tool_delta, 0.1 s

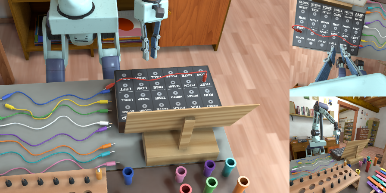R 55 773 859, 3 95 -30, -85 -14 -51, 20. Base. Camera 933, 4 76 65, 100 -5 0

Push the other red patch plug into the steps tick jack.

R480539507501495486500 B500500500
